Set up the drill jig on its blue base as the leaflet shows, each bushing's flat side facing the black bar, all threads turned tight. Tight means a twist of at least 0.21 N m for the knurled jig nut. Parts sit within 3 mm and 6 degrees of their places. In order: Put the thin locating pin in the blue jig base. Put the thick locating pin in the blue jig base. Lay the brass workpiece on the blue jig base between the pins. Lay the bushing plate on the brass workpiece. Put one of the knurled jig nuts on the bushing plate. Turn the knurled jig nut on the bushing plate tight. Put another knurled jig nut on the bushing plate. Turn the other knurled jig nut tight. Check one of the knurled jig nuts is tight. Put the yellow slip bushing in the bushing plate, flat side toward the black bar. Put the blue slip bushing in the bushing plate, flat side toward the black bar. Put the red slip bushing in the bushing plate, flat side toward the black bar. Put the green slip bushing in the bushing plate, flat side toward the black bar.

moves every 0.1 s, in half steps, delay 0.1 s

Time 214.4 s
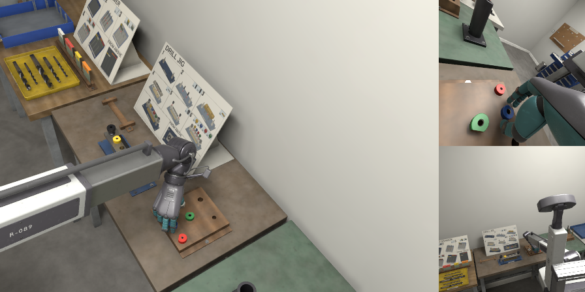C546 R490764417499600500476500403034t515523622i523571623m506573623r491531579l482532570e476707429

R502502498t500509500i500491500m500491500
R502502498t500510500i500492499m500490500
Rt500500499i500498500m500494500
Rt500505498i500496499m500499499
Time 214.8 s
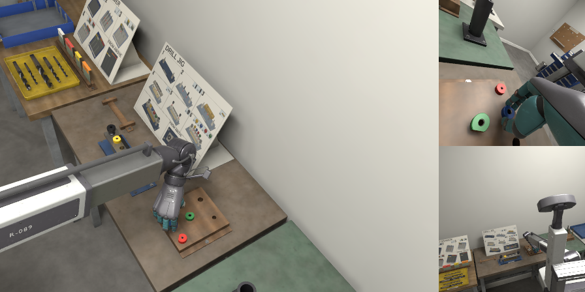C546 R490764417499600500476500403021t515528623i524565623m506563624r491531579l482532570e476707429

Rt501514495i499492498m500496497r500499497l501500498
Rt502523492i498488497m500492496r500499496l501499496
Rt503524491i498487497m500490496r500499496l502499496
R502496498i498486497r500499496l502499496
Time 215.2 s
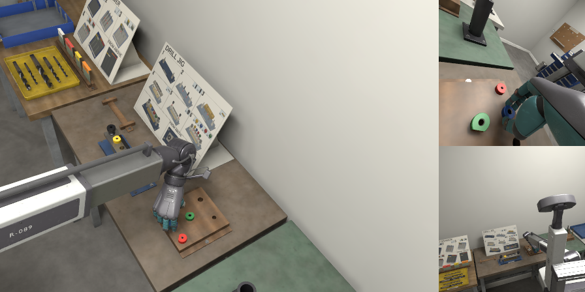C546 R490764417499600500476500403019t514530622i524564623m506563622r491530576l483531567e476707429

R502478498r500499496l501499496
R500454500500498500500r500499496l501499496
R495428507500492500500t504523491r500499496l501499496
R488410516500480500500t505523491r500499496l501500497
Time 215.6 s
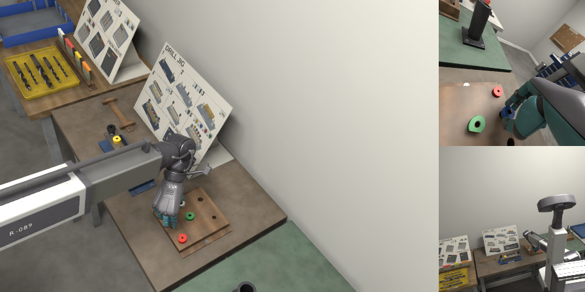C546 R489755418499600500479500402019t514529622i525563623m507563622r492529571l484530561e474700429

R473408535500456500500r500499496
R458420555500432500500r500499496l500501498
R448440569500416500500
R447456573500412500500r500500496l500501499
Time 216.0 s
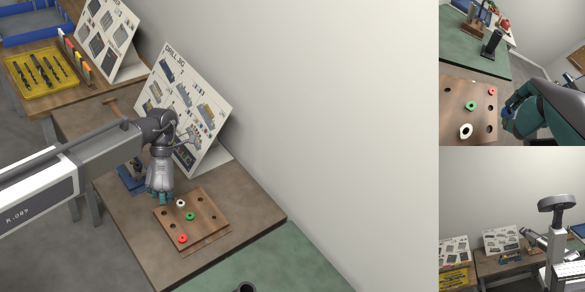C546 R482739428499600500522500402019t515529622i525563623m507562622r492528568l484530558e457686435

R447468575502412500500
R447476575502410500500
R447484577502410500500
R447490577502412500500
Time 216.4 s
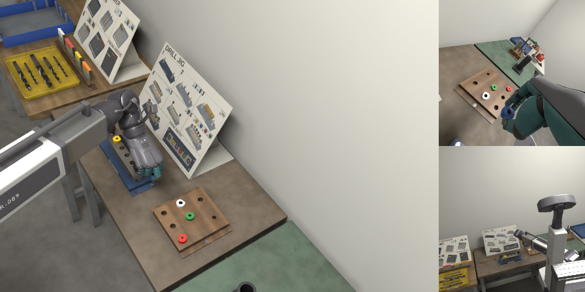C546 R471733444499600499576500435019t515529622i525563623m507562622r492528566l483531557e435681438

R448496579502412500500r500501497l501500500
R448500579502410500500
R448506579502410500500
R445510577502410502500
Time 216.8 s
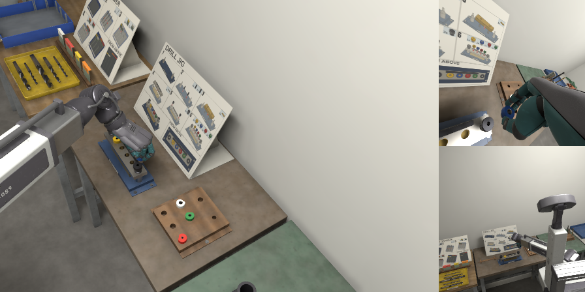C546 R459733461500600499600500493019t515529622i525563623m507562622r492529565l484531556e421681437

R441518576502410502500
R439526576502410502500
R441540574502416502500
R446550567502428502500t505524491m499492497l500500501
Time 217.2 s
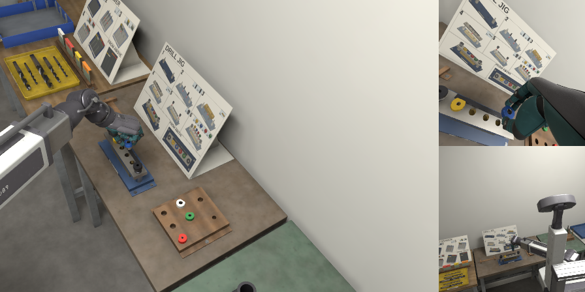C546 R447738477501600498585500553019t515529622i525563623m507562622r492529565l484531556e416685437

R463552548504452501500
R480546527505474503500
R492528511503490504500
hold
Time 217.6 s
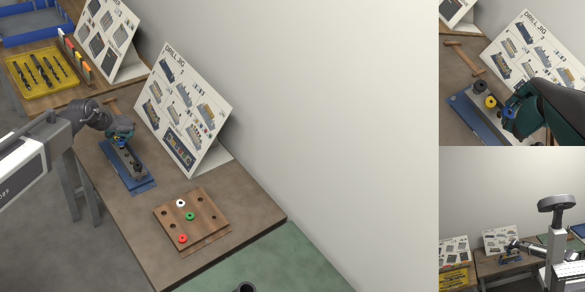C546 R441747484500600499570500572019t516529622i525563623m506562622r492529564l483531556e415692439

Rt504521493i497488497m500494498
Rt504517494i497490497m500496498
Rt504518494
hold
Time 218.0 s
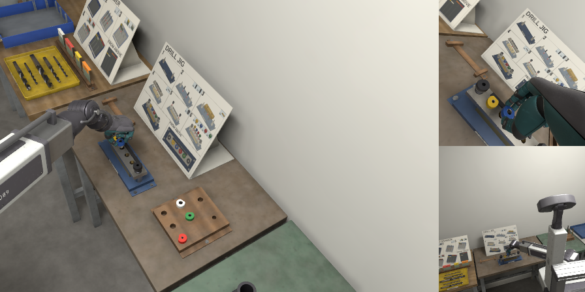C546 R441747484500600500570500572019t516528622i523563623m506562622r492529564l483531556e415692439

Rt503518494
hold
R504500499
R504500501502498502500
R507502503503498504500t502519493
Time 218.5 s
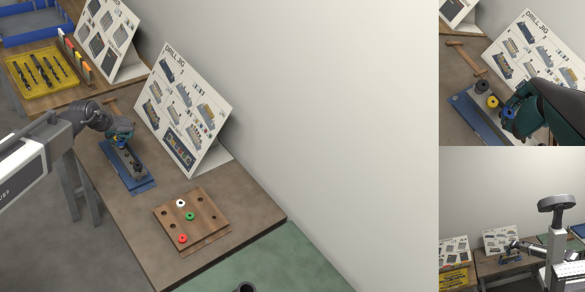C546 R441748484500600500569500572019t516528622i523564623m506562622r492529564l483531556e416692438

R506504501t502520493
R504506499502500502500i499489497
R502508498i499488497m500495498
R502508498t503520493
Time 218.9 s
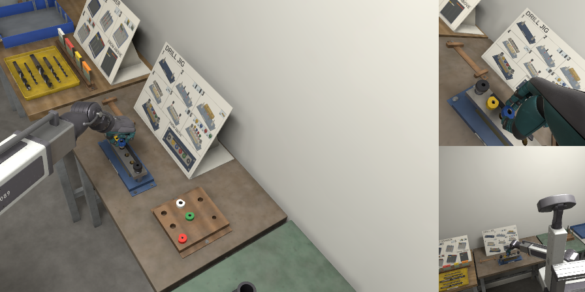C546 R441749485498600502569500572019t516529622i524564623m506563622r492529564l483531556e417694438

R504510499i498487497m499493498
R504510499
R502510500
R502508500t503521492i497487497
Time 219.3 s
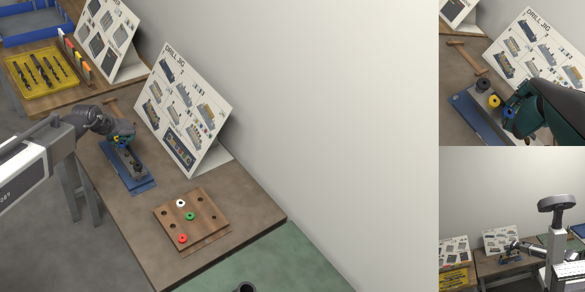C546 R441751485498600502569500572019t516529622i524564623m506562623r492529564l483531556e417695438

R502508500t502518493i498488497m500495498
R504508499t502517494i498489497m500496498
R504506499
Rt503519494
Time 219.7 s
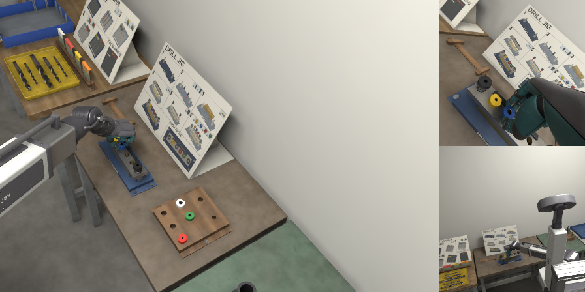C546 R441752485498600502569500572019t516528622i524563623m506562622r492529564l483531556e417696438

Rt503521492i498488497m500495498
Rt503524491i498487496m500494498
Rt502519494i498490498m500496499
R502502498500500498500t500506498i499496499m500499499r500500499l500500501
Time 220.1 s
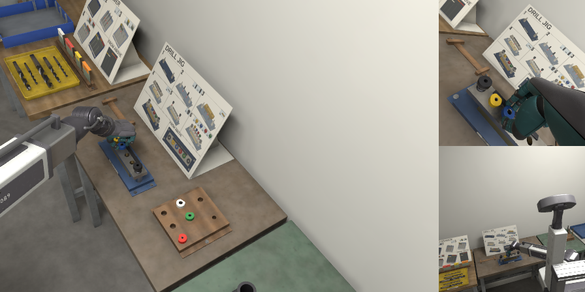C546 R441752485499600502569500572019t516529622i524564623m506562622r492529564l483531556e417697438

R502502498501500496500t500499500i500499500m500501500r500500501l500500501
R502502500503500493500i500501500r499500500l501500500
R502500500503500493500t500499500m500501500r500500499l501500500
R504500501503500493500i500501500m500502500r500500499
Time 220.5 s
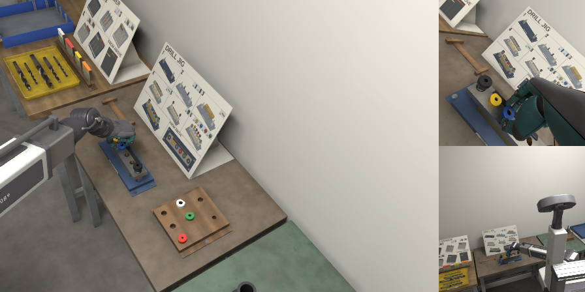C546 R441753485503600503569496572023t516526622i524565623m506563622r492529565l483531556e415698438

R507500505t500498499i500504500m500504500
R507500507502500498500t500495500i500508500m500508501r500500503l500499503
R509500507t499495500m500508501r499501507l499500508
Rt499497500r499501505l499500506
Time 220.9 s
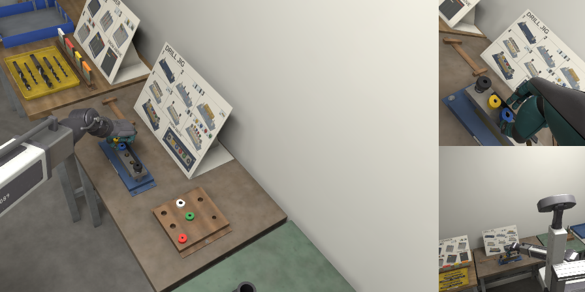C546 R443753486505600504569494572036t515520622i524572623m506570622r492529568l483530560e415698438

Rr500500503l499502509
Rt500501499r500501503
Rt500502499m500501500r500501503l500501506
Rr500501503l501501504
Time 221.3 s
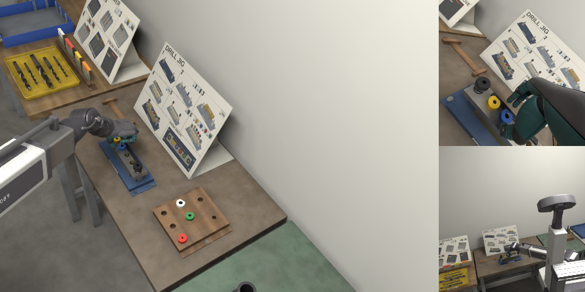C546 R443753486505600504569493572040t515518622i524573623m506573623r492530574l481532568e415698438

Rt500503499r500501503
Rr499501503
R499498496t499503500
R497494494t499503500l500500501
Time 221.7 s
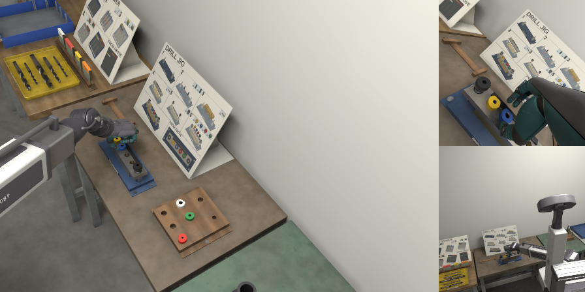C546 R442752486505600504569493572038t515520621i524573623m506573623r491531578l482532570e415698438

R501478492
R508462487500496500500
R523454468500486500500t501500501
R537456450498472500500
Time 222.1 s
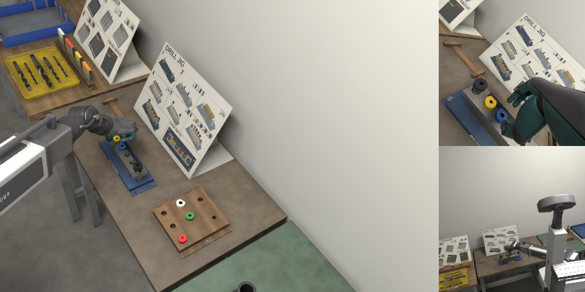C546 R445745481505600504564494577036t515522622i524573623m506573623r491531579l481532571e417693434

R547466438496460501500
R549474436496454501500
R548482434498450498500
R548486434498448498500
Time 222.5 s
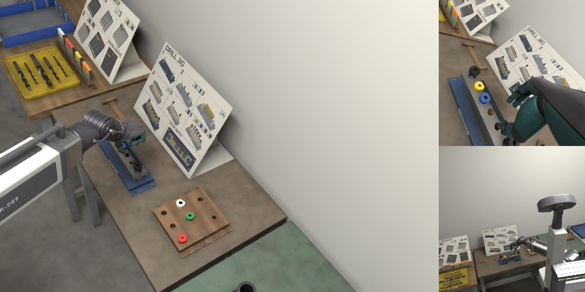C546 R454740468504600504535495593037t515522622i524573623m506573623r491531579l481532571e430687420

R554488431496442499500
R559490424496436499500
R565494413496426501500
R570498404496418501500
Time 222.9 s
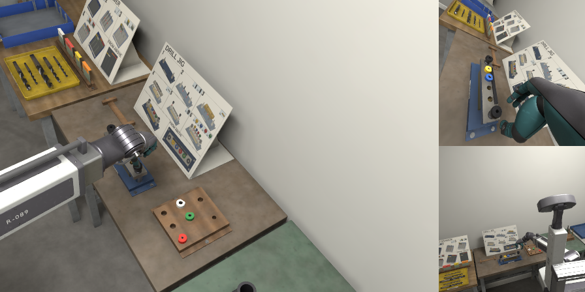C546 R464738453503600503495497600037t515522622i524573623m506573623r491532579l481532571e450685407

R574504401496414501500
R575510397494412501500
R575516397494412501500
R577522397494410501500
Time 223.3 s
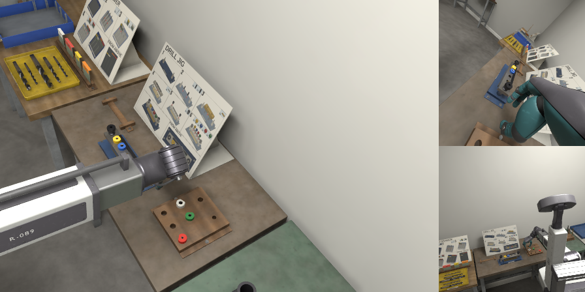C546 R478740433502600503438499579037t515522622i524573623m506573623r491532579l481532571e477686398

R576530401494414501500
R574540403492418501500
R565554411492428501500
R555562427494442501500
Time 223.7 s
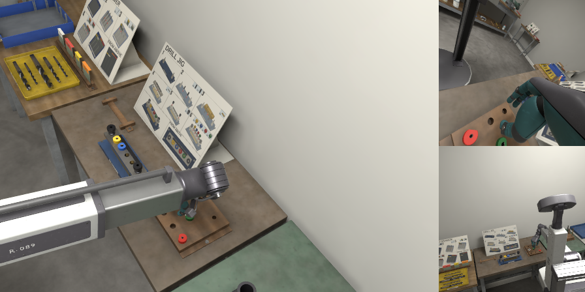C546 R492747413500600502406499533037t515522622i524573623m506573623r491532579l481532571e498693395

R539558449496462501500
R524550470496480501500
R510530486496492499500
hold
